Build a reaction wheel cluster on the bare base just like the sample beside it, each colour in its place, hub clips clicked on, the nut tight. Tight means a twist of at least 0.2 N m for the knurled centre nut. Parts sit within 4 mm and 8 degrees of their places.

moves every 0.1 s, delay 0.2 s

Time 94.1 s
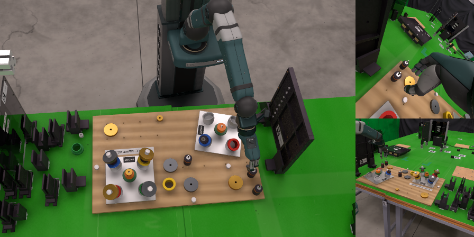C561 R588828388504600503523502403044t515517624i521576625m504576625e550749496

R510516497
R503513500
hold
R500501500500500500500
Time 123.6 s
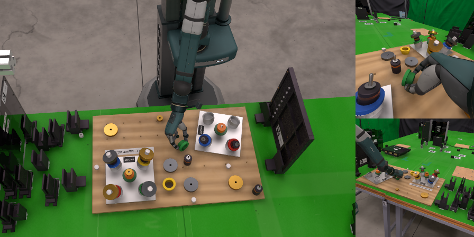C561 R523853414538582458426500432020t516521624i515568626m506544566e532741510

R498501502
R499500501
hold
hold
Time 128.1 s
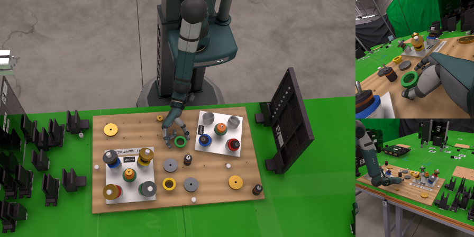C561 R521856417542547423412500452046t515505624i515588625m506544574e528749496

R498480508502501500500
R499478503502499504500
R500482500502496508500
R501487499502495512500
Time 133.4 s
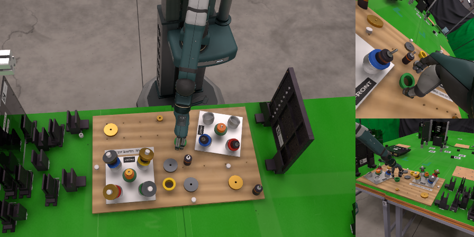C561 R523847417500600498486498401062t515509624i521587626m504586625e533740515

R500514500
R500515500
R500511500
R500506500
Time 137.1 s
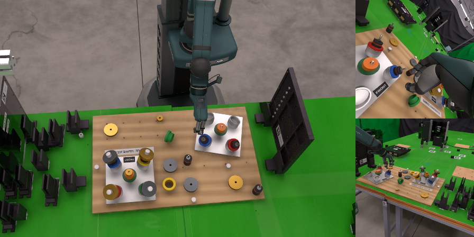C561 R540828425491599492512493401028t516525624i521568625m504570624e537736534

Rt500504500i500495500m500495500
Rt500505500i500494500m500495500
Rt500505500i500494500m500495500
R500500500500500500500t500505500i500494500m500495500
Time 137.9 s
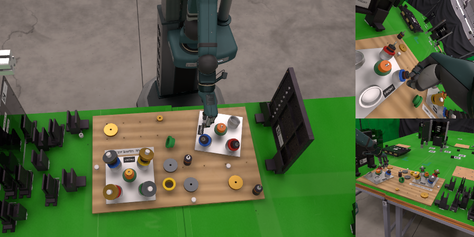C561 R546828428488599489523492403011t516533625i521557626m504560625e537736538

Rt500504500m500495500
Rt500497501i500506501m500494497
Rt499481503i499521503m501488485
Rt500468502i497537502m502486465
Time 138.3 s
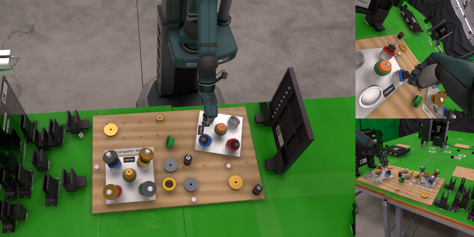C561 R546828428488599489523492403000t515539625i521552626m504553626e537736538

Rt501462499i497546498m502494457
Rt501466496i496534496m501502466
Rt500477496i496519496
Ri498512496
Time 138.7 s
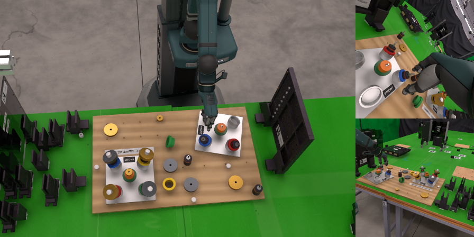C561 R546828428488599489523492403044t515505627i518590628m506539585e537736538

Rm500501498
Rt500499500i500501500
R493501497500502500500t500511501i499489500
R482502492501506499500
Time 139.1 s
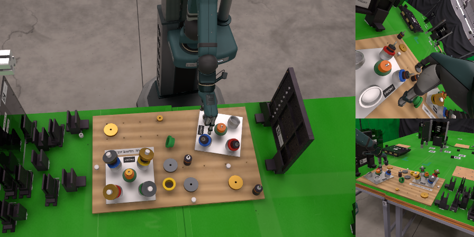C561 R546828428488599489523492403069t515488623i516602625m506544575e537736538

R469503486502510498500t500513501i500489500
R458505481503513498500t500509501i500491500
R452507479503513499500t500505499i500495500
R449509478504513499500t500503498i500496500
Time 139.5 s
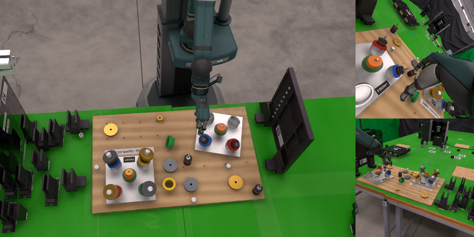C561 R539829425488599492515493401053t515498625i515590625m506544575e537736535

R454514481503511499500t500507499i500498500
R465523487502508500500t500501500i500495500m500500499
R478525492501504500500t500504500i500499500m500500499
R489520497i500497500
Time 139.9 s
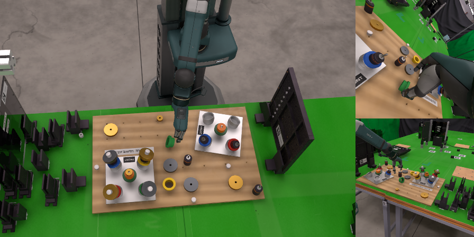C561 R518835416490600500495499400041t515507624i515584626m506544575e534738522

R495513500t500508500i500494500m500500498
Rt500501500i500499500m500500501
R499501500500500500500i500503500m500500501
Rt500498500
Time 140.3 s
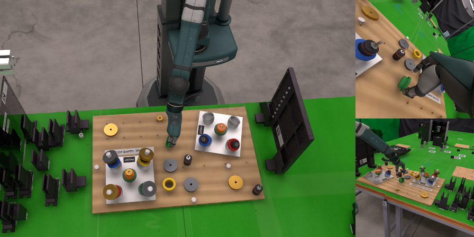C561 R514842415490600501493500400035t515512625i515579626m506544573e532740515

hold
hold
R500508500
R500516500
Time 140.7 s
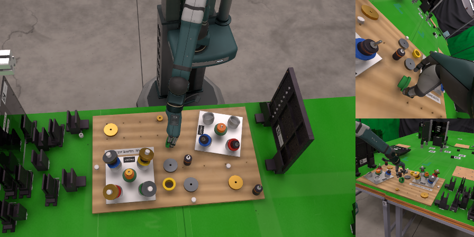C561 R514842415490600501493500400038t515510625i515583626m506544574e532740515

R500519500
R501518501
R501516501
R500513500
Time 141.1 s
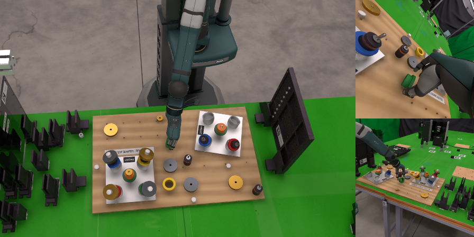C561 R514848415490600501493500400038t515510625i515583626m506544574e531741512

R500508500
hold
hold
hold
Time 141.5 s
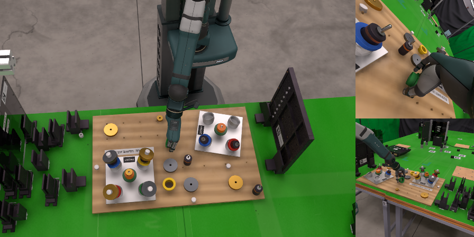C561 R514853415490600501493500400038t515510625i515583626m506544574e531742509

Rt500505500i500496500
hold
Rt500505500i500496500
Rt500504500i500495500
Rt500503500i500495500
Rt500504500i500494500
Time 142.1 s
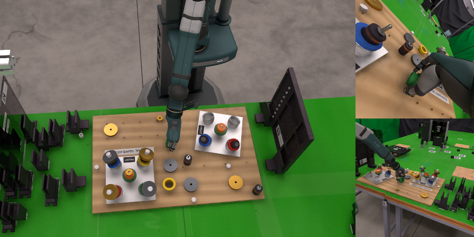C561 R514853415490600501493500400033t515514625i515580626m506544574e531742509

Rt500504500i500494500
Rt500504500i500494500
Rt500505500i500494500
Rt500501500i500498500
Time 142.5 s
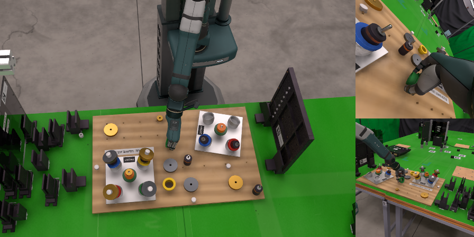C561 R514853415490600501493500400026t515518625i515574626m506544574e531742509

Rt500504499i500494499m500500499
Rt500505499i501494498m500500497
Rt500507499i501492499
Ri501493499m500500497
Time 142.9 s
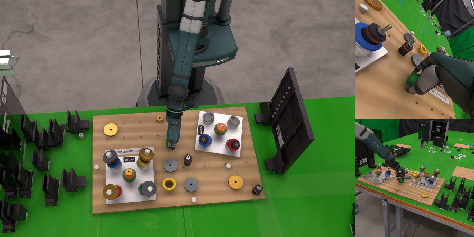C561 R514853415490600501493500400022t515520625i515571626m506544574e531742509

Rm500500497
Rm500500497
Rm500500497
hold
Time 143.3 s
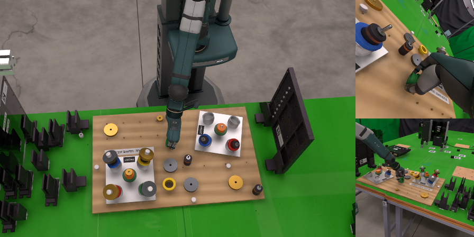C561 R514853415490600501493500400021t515521625i515569626m506544570e531742509

R501500500
R503501500500499500500
R505501500500497501500
R505501500500496502500
R505501500500495503500
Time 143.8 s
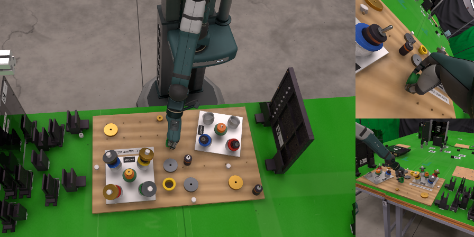C561 R514853415490600500493500400020t515521625i515569626m506544567e531742509

R505501500500493504500
R505502500500493505500
R505502500499493504500
R505502500499493504500
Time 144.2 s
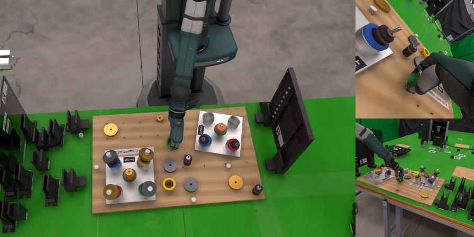C561 R516854415486599500501500400020t515521625i515569626m506544567e531742509

R505502500500493504500
R504503500500494504500
R504502500499494504500t502506499m500500499
hold
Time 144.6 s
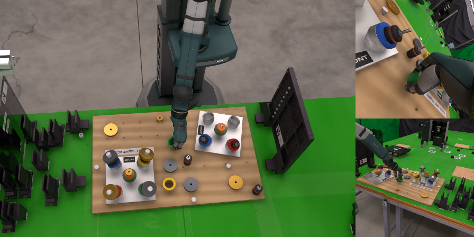C561 R518854415479598497512500401020t515521625i515569626m506544567e532742508

R501501500
hold
hold
hold
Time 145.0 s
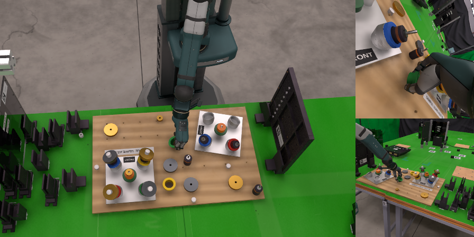C561 R519855415476597496517500401020t516521624i515569626m506544567e532742508

Rt500503499i500497499
Rt500499500i500499500
Rt500498500i500502500
Rt500496500i500504500
Rt500490500i500513500m500500502
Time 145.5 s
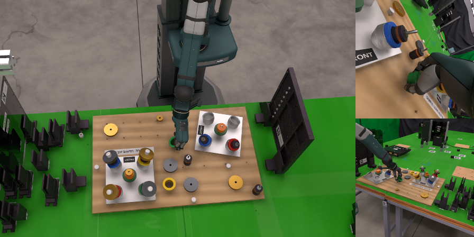C561 R519855415476597496517500401021t516521624i515569626m506544566e532742508

Rt500481500i500521500m500500505
Rt499485500i500517500m500500506
Rt499492500m500500505
Rm500500503
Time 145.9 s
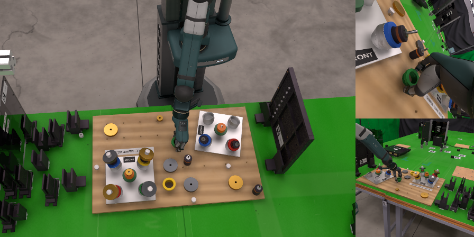C561 R519855415476597496517500401036t516511625i515581626m506544568e532742508

hold
Rm500500501
R500500501
R500500502
hold
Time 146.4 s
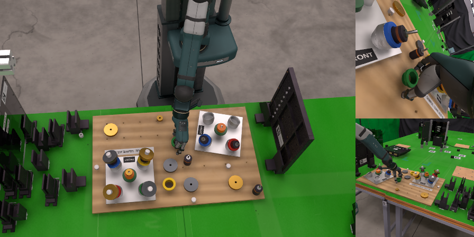C561 R519855415476597496517500401049t515503625i515591626m506544574e532742508

R500500501
hold
hold
R499490500
R499481500
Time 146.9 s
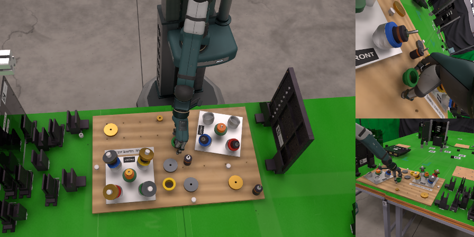C561 R519855416476597496517500401049t515503625i515591626m506544574e532742509

R500480499500503498500
R500485497500506495500
R499490496500508494500
R499493496499508494500
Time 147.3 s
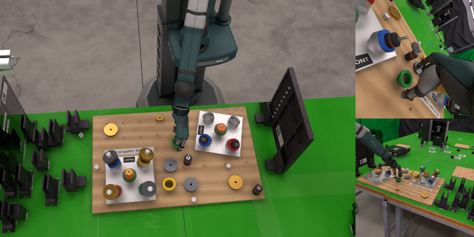C561 R519848415478597496514499401049t515503625i515591626m506544574e533740512

R499494496499508494500
R499495496500508494500
R498496496501508494500
R498497496501508494500
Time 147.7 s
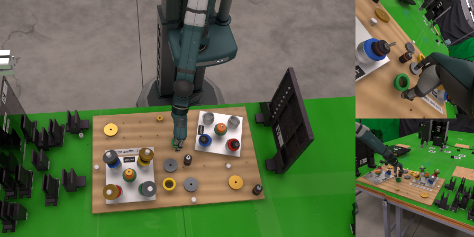C561 R519845414486599497502497400049t515503625i515591626m506544574e533740513

R499497496501508494500
R499497497500508494500
R499497497500507495500
R499498498501505497500
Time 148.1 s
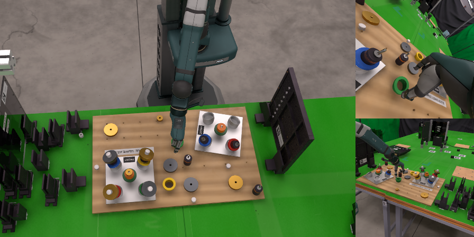C561 R519844412495600499489499401049t515503625i515591626m506544574e532740513

R500499499501502498500
hold
hold
hold
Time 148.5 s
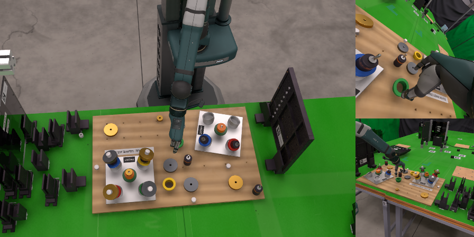C561 R518843411500600500483500401049t515503625i515591626m506544574e532741512

Rm500500501
Rt500497500i501504500m499501512
Rt500491500i504510500m498512533
Rt500487499i505512499m498541547
Rt501488498i505510498m499555539
Rm500546519
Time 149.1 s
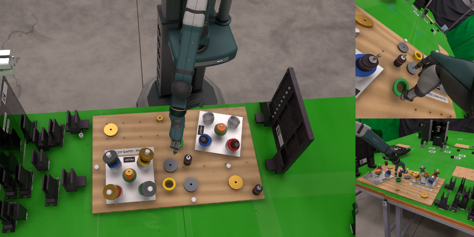C561 R519843411500600500483500401060t515497625i517598626m505547596e532741512

Ri501503499m500529503
Rt500499500m500513499
Ri500501500
Rm500503500
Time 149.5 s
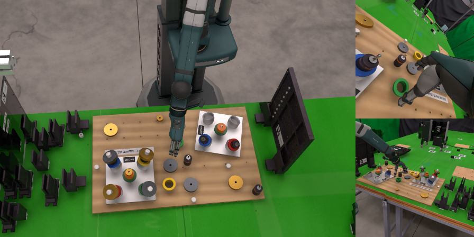C561 R519843411500600500483500401096t515488623i521605624m504602626e532741512

hold
Rt500503501i500495501m500496500
Rt500511501i500488501m500488500
Rt500511501i500485501
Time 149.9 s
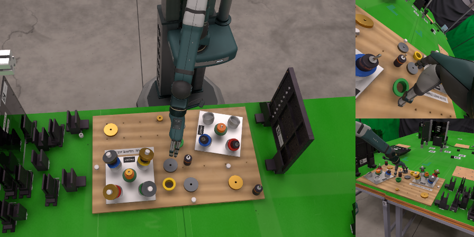C561 R519843411500600500483500401096t515488623i521606624m504606625e532741512

Rt500513500i500488500m500488500
Rt500511500i500488500m500488500
Rt500512500i500488500m500488500
Rt500513500i500488500m500488500
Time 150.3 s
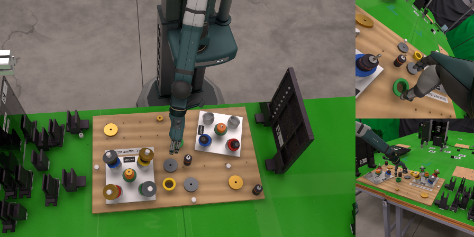C561 R519843411500600500483500401074t515501624i521590625m504592625e532741512

Rt500512500i500488500m500488500
Rt500511500i500488500m500488500
Rt500510500i500489500m500488500
Rt500509500i500495500m500495500
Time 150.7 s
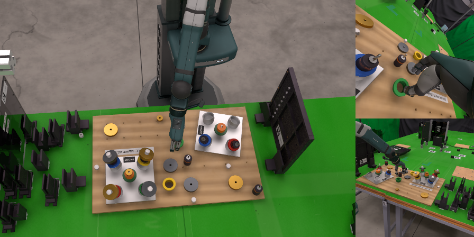C561 R519843411500600500483500401045t515516624i521575625m504577625e532741512

Rt500508500i500496500m500494500
Rt500504500
Rt500499500i500499500m500499500
Rt500504499i500496499m500498499
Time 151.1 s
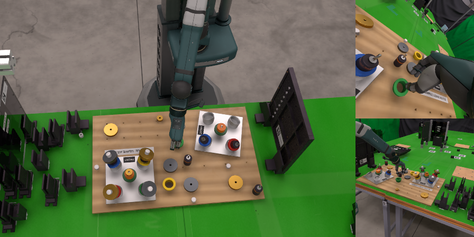C561 R519843411500600500483500401026t515526625i521567625m504568626e532741512

R500504499t500502500i500499500
R500509499t500506499i500497499m500497499
R500511499
R500510499499500500500t500499500i500501500m500500501
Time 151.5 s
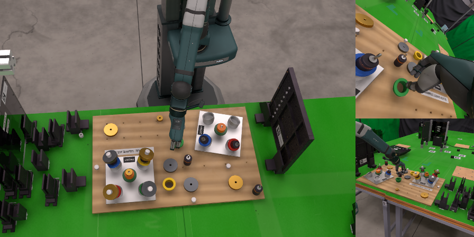C561 R519844411500600500483500401021t515528624i521564625m504566625e532741512

R500506500
hold
hold
R500505500
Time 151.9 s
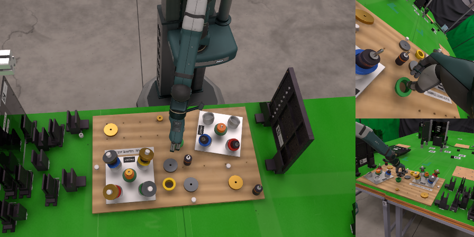C561 R519848411500600499483499401021t515529624i521564625m504565626e532742509

R500510500
R500511500
R500509500
R500507500
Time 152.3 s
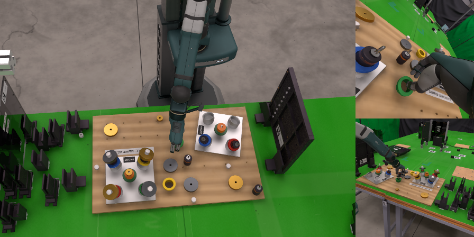C561 R519850411500600500483500401021t515528624i521565625m504565626e532742508

R500505500
hold
hold
R500500500
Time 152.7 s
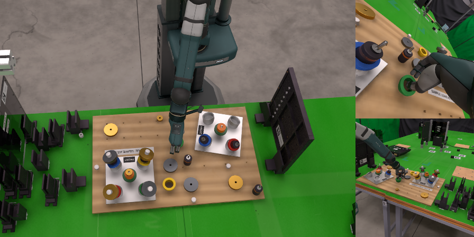C561 R519853411500600499483499401021t515528624i521565625m504565626e531743506

hold
Rt500504500i500496500m500494499
hold
Rt500504500i500496500m500495500
Rt500504500i500496500m500496500
Ri500496500m500496500
Rt500504500i500496500m500495500
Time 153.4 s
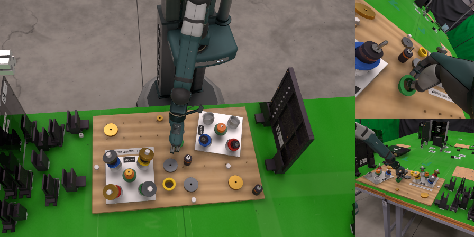C561 R519853411500600499483499401013t515532624i521561625m504560625e531743506

Rt500504500i500495500m500495500
Rt500504500i500495500m500495500
Rt500501500i500499500m500499500
Rt500505499i500498499m500499499
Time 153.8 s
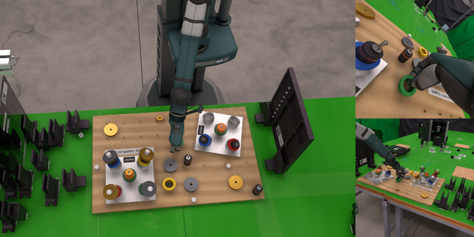C561 R519853411500600499483499401006t515535624i521557625m504555625e531743506

Rt500508497i500496498m500499498
hold
Rt500509497i500494498m500496499
Rt501508498
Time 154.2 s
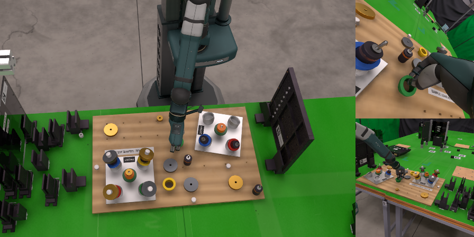C561 R519853411500600499483499401004t515536625i521556625m504555625e531743506

hold
hold
R500499500
R500497500
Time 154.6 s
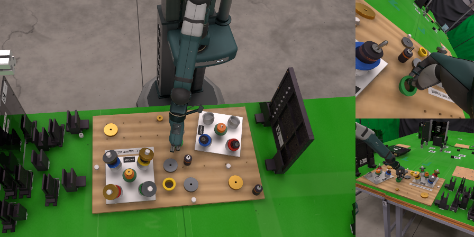C561 R519853411500600499483499401003t515537624i522555625m504554626e531743506

R500495500
R500493500
R500494500
R500496500
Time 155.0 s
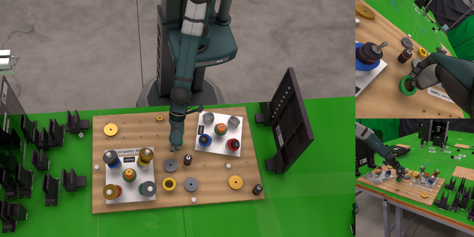C561 R519852411500600499483499401003t515537624i522555625m504554626e531743507

hold
hold
hold
R500489500
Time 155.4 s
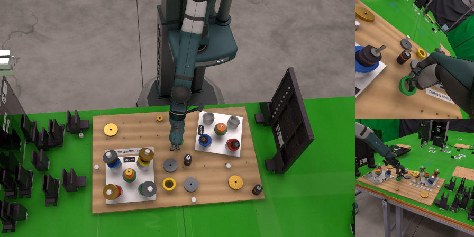C561 R519850411500600499483499401003t515537624i522555625m504554626e532742508

R501478500
R503469502500499500500
R507465504499498501500
R514465508498495502500
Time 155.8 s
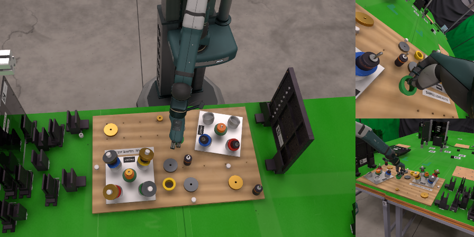C561 R519846411500600499483499401003t515537624i522555625m504554626e532741511

R522470512498492503500
R529478515497489504500
R533485516497488504500
R535493517497487504500
